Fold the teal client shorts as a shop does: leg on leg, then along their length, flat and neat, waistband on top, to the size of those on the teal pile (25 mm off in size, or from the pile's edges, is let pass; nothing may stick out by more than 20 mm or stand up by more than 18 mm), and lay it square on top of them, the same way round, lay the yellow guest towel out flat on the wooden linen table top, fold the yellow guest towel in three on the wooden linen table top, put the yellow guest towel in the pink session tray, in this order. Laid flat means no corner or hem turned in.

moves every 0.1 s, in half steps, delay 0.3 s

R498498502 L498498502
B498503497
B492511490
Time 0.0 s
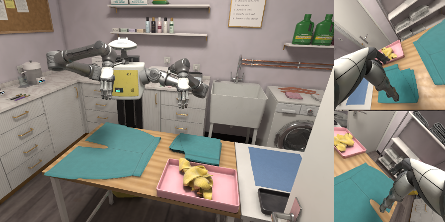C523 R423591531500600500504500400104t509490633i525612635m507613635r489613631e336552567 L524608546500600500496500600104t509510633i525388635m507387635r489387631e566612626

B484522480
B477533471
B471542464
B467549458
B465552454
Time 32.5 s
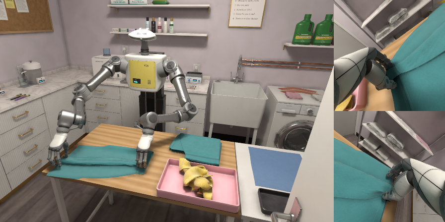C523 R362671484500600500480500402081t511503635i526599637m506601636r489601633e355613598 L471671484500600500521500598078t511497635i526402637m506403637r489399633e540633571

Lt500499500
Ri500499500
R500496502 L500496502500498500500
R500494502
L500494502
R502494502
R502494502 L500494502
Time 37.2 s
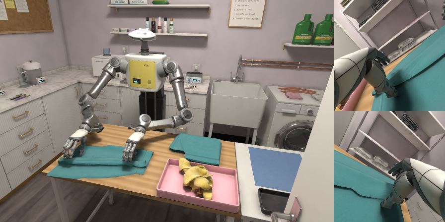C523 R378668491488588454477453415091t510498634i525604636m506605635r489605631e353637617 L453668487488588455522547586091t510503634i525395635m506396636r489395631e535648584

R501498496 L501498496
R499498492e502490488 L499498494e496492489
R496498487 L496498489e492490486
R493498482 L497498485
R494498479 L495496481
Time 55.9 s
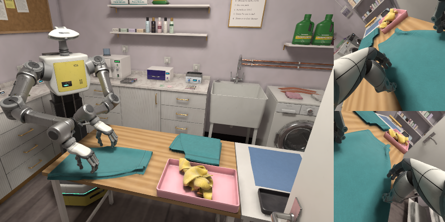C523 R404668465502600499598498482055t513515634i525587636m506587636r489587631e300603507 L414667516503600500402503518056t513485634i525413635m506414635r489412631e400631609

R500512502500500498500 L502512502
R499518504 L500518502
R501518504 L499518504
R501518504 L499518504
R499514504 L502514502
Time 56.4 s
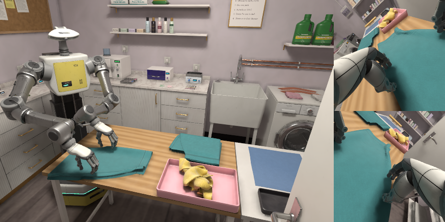C523 R404669465503600499598497482055t513515634i525587636m506587636r489587631e300604507 L414669516502600500402503518056t513485634i525413635m506414635r489412631e400632609

R497508504 L502506502
L499500504
hold
hold
hold
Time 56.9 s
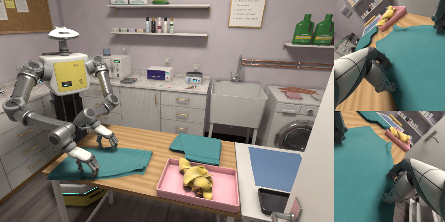C523 R404674465503600500598497482055t513515634i525587636m506587636r489587631e301607508 L414674516502600500402503518056t513485634i525413635m506414635r489412631e399633610

R500500502 L500500502
L500504502
R499502504 L500506502
L502506502
R499502504 L502504502
L499506504
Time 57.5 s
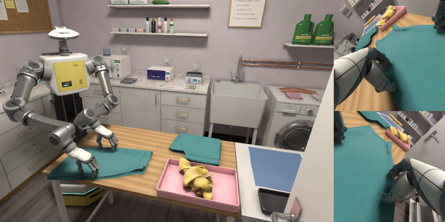C523 R404674465503600500598497482055t513515634i525587636m506587636r489587631e301607508 L414674516503600500402503518056t513485634i525413635m506414635r489412631e398633610

R501502504
R501504504
L502504502t500500501
R499504504t500499501 Li500501501
hold
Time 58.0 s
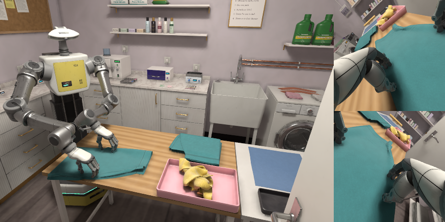C523 R404675465503600499598497482055t513515634i525587636m506587636r489587631e302607509 L414675517502600500402503518056t513485634i525413635m506413635r489412631e398634610

hold
R500506502t500499500m500499499 Li501500500m500499501
hold
R499506504
L500506502
Rt500501500i500498500m500499501r500498500 Lt500499500i500502500m500502500r500502500
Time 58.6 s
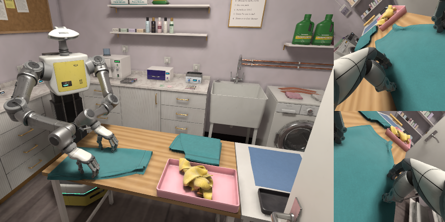C523 R404675465503600499598497482055t513515634i525587636m506586635r489587631e302607509 L414675516502600499402502518055t513485634i525414636m506414636r489412631e398633610

Rt501505500i500495500m500496501r500495500 Lt501495500i500506500m500505500r500505500
Ri500495500 Lm500506500
Ri500495500m500495500r500495500 L500504502i500506500m500506500r500505500
Rt501505500i500494500m500494500r500495500 Lt501495500i500507500m500506500r500505500
Ri500494500r500495500 Li500507500m500506500r500505500
Rt501505500i500494500m500494500r500495500 Lt501495500i500507500m500506500r500505500
Rt501505500i500494500m500494500r500495500 Lt501494499i499508499m500506499r500505500
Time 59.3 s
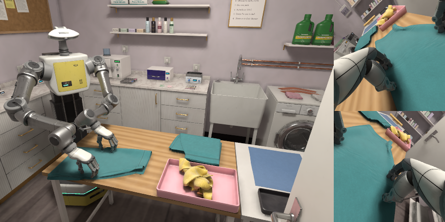C523 R404675465503600499598497482050t513516634i525582636m506582636r489581631e302607509 L414675516502600500402502518048t513483634i525419636m506419636r489418631e398633610

Rt501506500i500493500m500494500r500495500 L499506504t501494499i499508499m500506499r500505500
Ri500493500m500494500r500495500 Lt501494500i500508500m500506500r500505500
Rt501507500i500493500m500494500r500495500 Lt501495500i500506500r500505500
Rt501507500i500492500m500494500r500495500 Lt501495500i500507499m500505500r500505500
Rt501507499i500492499m500494499r500495500 L502506502t501494500i500509499m500506500r500505500
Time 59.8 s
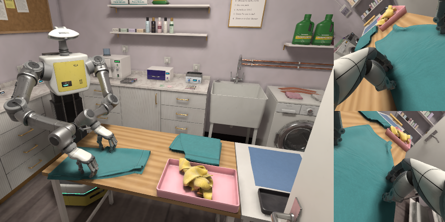C523 R404675465503600499598497482040t513517634i525573636m506574636r489573631e302607509 L414675516503600499402503518035t514479634i525428636m506428635r489426631e398634610

R499508504t501508499i500492499m500494499r500495500 Lt501494500r500505500
Rt501508500i500492499m500494500r500495500 Lt501493500i500506500m500505500r500505500
R499506504r500495500 Lt501493500i499507500m500505500r500505500
Rt501507500i499493499m500495500r500495500 Lt501492500i499507500m500505500r500505500
Rt501509500i499493500m500494500r500495500 Lt501492500i499508499m500506500r500506500
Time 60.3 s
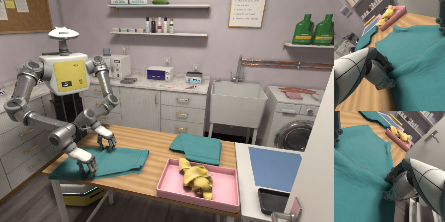C523 R404675465503600499598497482026t514522634i525564636m506565635r489565631e302607509 L414675516503600499402503518023t514475635i525437636m507435635r489433631e398633610

Rt501504500m500494500r500495500 Lt502491500i500509498m500506500r500506500
Ri500493499m500494500r500495500 L500506502t501496499i500508498m500506499r500506500
Ri500494498m500493499r500495500 Lm500507499r500506500
R499506504t501507499i500497499m500498499r500494500 Li499503499m500507499r500506500
Rt503523495i497490496m500496497 L499504504t503478494i497509496m499505497
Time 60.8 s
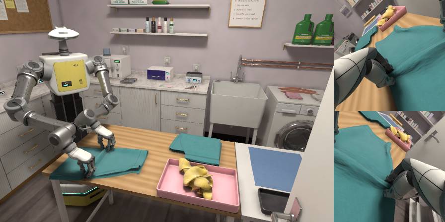C523 R404674465503600499598497482015t514526635i525556636m507558636r489558632e302607509 L414674516503600499402503518012t515471636i526443636m507441636r489441632e398633610

Rt505538487i495483492m499492495 L499506504t505463488i495516493m499507495
Rt506546480i493477488m499489493 Lt506453479i494522489m499510493
Rt505542481m499489494 Lt506455479
Rt505541481m499488494 Lt506455479i493521489m499511494
Rt505541481i493477488 Lt506455479
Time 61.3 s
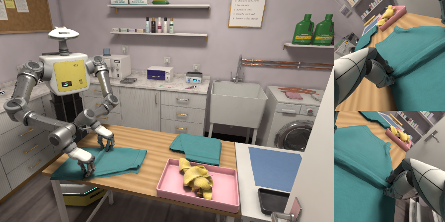C523 R404675465503600499598497482005t516532634i524553635m506554635r489552632e302607509 L414675516503600499402503518004t515468635i525449635m506446635r489447632e398633610

Rt505542481m497487494 Lt506455479i493523488
Rt506543480 L501504504t506455479m496512494
R498508502t506544480m496486494 Lt506455479r500502499
Rt506544480 L502506502t506455479
R497506504t506544480 Lt506455479
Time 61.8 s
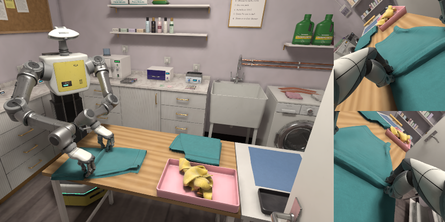C523 R405675465503600499598497482004t516532634i525552635m509554635r489552632e302607509 L414675516502600499402503519003t516466635i526447635m509446635r489447632e398633610

Rt506544480 Lt506455479m503512494
Rt506544480 Lt506455479
Rt506544479 Lt506455479
Rt506544479 Lt506455479
Rt506544479 Lt506455478
Rt506544479 Lt506455478
Rt506544479 Lt506455478
Rt506544479 Lt506455478
Rt506544479 Lt506455478
Rt506544479 Lt506455478
Rt506544479 Lt506455478
Rt506544479 Lt506455478
Rt506544479 Lt506455478
Rt506544479 Lt506455478
Rt506544479 Lt506455478
Rt506544479 Lt506455478
Rt506544479 Lt506455478
Rt506544479 Lt506455478
Rt506544479 L501504504t506455478
R498502502t506544479 L501500504t506455478
R498496502t506544479 L502494502t506455478
R498488502t506544479 L500484502t506455478
R497478504t506544479 L499474504t506455478
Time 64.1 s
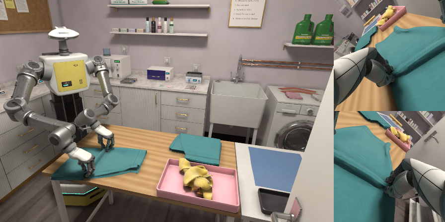C523 R405674465503600499598497482004t516533634i525552635m508553636r489552632e302607509 L414674517502600499402502519003t516466635i526447635m502446635r489449632e398633610

R497468504t506544479m497486492 L499468504t506455478
R497462504t506544479 L499466504t506455478
R499464504t506544479 L499466504t506455478
R501464504t506544479 L501466504t506455478
R500464502t506544479 L501466504t506455478
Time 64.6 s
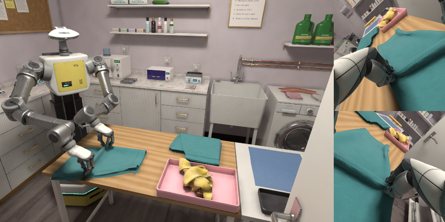C523 R404669465503600499598497482004t516533634i525552635m506554636r489552632e300605507 L414668516503600499402503518003t516466635i526447635m502446635r489449632e399632609

R500464502t506544479 L499466504t506455478
R499466504t506544479 L500466502t506455478
R497466504t506544479 L499466504t506455478
R497466504t506544479 L499468504t506455478
R500470502t506544479 L499470504t506455478
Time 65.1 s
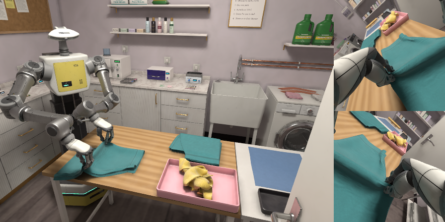C523 R404661465503600499598497482004t516533634i525552635m506554636r489552632e299602506 L414661517502600499402503518003t516466635i526447635m502446635r489449632e400630608

R500476502502502502500t506544479 L499478504t506455478e507486493
R499482504t506544479 L502484502t506455478
R499490504500500500500t506544479 L502490502t506455478
Rt506544479 Lt506455478
Rt506544479 Lt506455478
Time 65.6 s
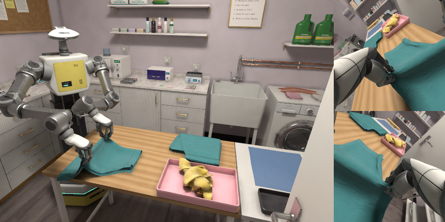C523 R404654465502600500598498481004t516533634i525552635m506554636r489552632e298598505 L414654517503600500402503518003t516466635i526447635m502446635r489449632e402627607

Rt506544479 Lt506455478
Rt506544479 Lt506455478
Rt506544479 Lt506455478
Rt506544479 Lt506455478
Rt506544479 Lt506455478
R499492504t506544479 L499494504t506455478
R499486504t506544479 L499488504t506455478
R499478504t506544479 L499480504t506455478
R499474504t506544479 L499474504t506455478
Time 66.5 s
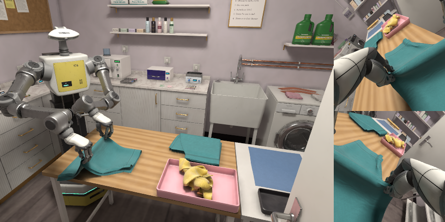C523 R404654465503600500598497481004t516533634i525552635m506554636r489552632e298598505 L414653516503600500402503518003t516466635i526447635m502446635r489449632e402627606

R500468502t506544479 L500470502t506455478
R500462502t506544479e507478497 L500464502t506455478
R499456504t506544479 L499458504t506455478
R499450504t506544479 L499452504t506455478
R499446504t506544479 L499448504t506455478
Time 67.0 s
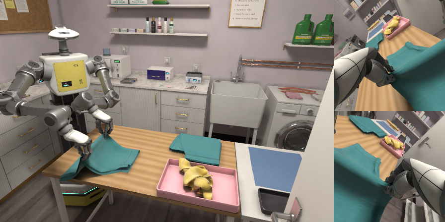C523 R404648465503600500598497481004t516533634i525552635m506554636r489552632e297596504 L414648516502600500402503518003t516466635i526447635m502446635r489449632e402625605

R499442504t506544479 L498442500498502500500t506455478e515464486
R499448504t506544479 L493442493496504499500t506455478e573406491
R501452504t506544479 L500454502500500500500t506455478e604364499
R501456506t506544479 L510462514t506455478e577386502
R499450506498500500500t506544479 L506454513502498502500t506455478e539420499
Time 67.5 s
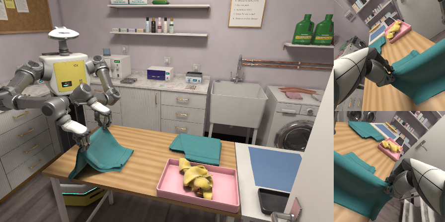C523 R404634465503600500598497481004t516533634i525552635m506553636r489552632e296587502 L413634515503600498402504520003t516466635i526447635m502446635r489449632e409614602

R497440504t506544479 L499440506t506455478e523424494
R497434504t506544479 L499432504t506455478e521418496
R499434508t506544479 L501434506500502500500t506455478e519418497
R501436508500502500500t506544479 L502436509t506455478e516420501
R501440508t506544479 L504440509500502500500t506455478e512430502
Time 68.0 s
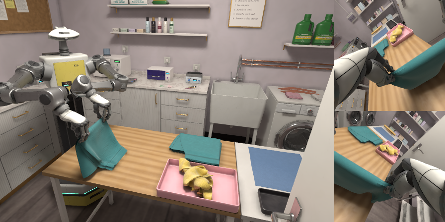C523 R404621465503600499598497481004t516533634i525552635m506554636r489552632e296581501 L414621516503600499402504519003t516466635i526447635m502446635r489449632e422589602

R501448508500504500500t506544479 L505446507500504500500t506455478e509436504
R501452508500508498500t506544479e512490502 L507452507500508500500t506455478e512438510
R504456513498512498500t506544479e506480501 L516456511500512498500t506455478e522440522
R511460518498516498500t506544479 L528458513498516498500t506455478e527442529
R516460523498518498500t506544479 L544460516498518500500t506455478e532438538
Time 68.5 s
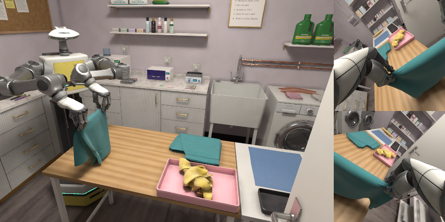C523 R404607466504600499597496478004t516533634i525552635m506554636r489552632e296574501 L415607517504600499403504522003t516466635i526447635m502446636r489449632e426570604

R519464528500518500500t506544479 L554464516500518500500t506455478e531450540
R523468531498518500500t506544479 L560466517500518498500t506456478e531470540
R523470531498518498500t506544479 L560470517498518498500t506456478e533484543
R522476533498518498500t506544479 L560476517498518498500t506456478
R520478532498518498500t506544479 L560480515498518498500t506456478
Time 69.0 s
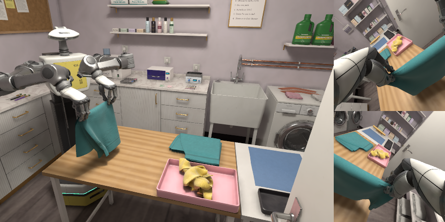C523 R408598471505600498593495464004t516533634i525552635m506554636r489552632e297570501 L425598520505600498407506536003t516465635i526447635m502446636r489449632e433558612

R522484533498518498500t506544479 L556484514498518500500t506456479
R520488532498520498500t506544479 L552486516498520500500t506456479e526516533
R522488535498520498500t506544479 L550488513498522498500t506456479
R520488534498520498500t506544479 L550490513498522498500t506456479m503513493
R520492534498520500500t506544479 L548490513496520497500t506456479
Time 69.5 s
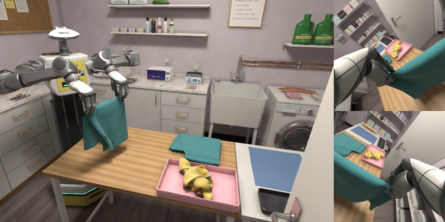C523 R414593478507600496586492449004t516533634i525552635m506554636r489552632e302568503 L440593523506600496414507551003t516465635i526447635m502446636r489449631e441555623

R519492532498518500500t506544479 L545492512496518497500t506456479
R517494530500516500500t506544479 L539494509498516498500t506455478m496514493
R514494525500514498500t506544479 L535494509498512500500t506455478
R510496520498512498500t506544479 L527496507498510500500t506455478
R509496518498510500500t506544479 L523496506498510500500t506454478
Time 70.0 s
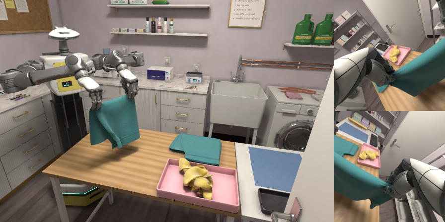C523 R419592486507600493576490435004t516533634i525552635m506554636r489552632e309567505 L453592526508600494425510565003t516465635i526447635m509446636r489448632e447558633

R505496515500508500500t506544479 L517496505500508498500t506454478
R504496513500506500500t506544479 L511496506500506498500t506454478
R501498508t506544479 L503496505t506454478
Rt506544479 Lt506454477
Rt506544479 Lt506454478m496515492
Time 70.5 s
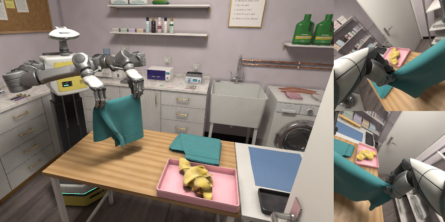C523 R422591490507599493569490428004t516533634i525552635m506554636r489552632e314567507 L460591527508599493431511571002t516465635i526447635m509446636r489448632e449559638

Rt506544479 Lt506454478
Rt506544479 Lt506454478
Rt506544479 Lt506454478
Rt506544479 Lt506454477
R496498501t506544479 Lt506454477
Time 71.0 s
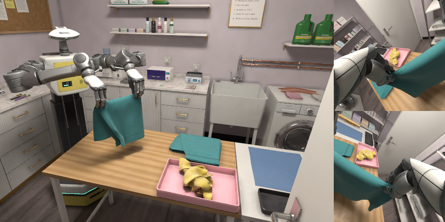C523 R423591491507599492569490428004t516533634i525552635m506554636r489552632e314567507 L460591527508599493431511572003t516465635i526447635m506445637r489448632e449559638

Rt506544479 L496496501t506454477
Rt506544479 Lt506454477
R498496502t506544479 Lt506454477
Rt506544479 Lt506454477
Rt506544479 Lt506454477
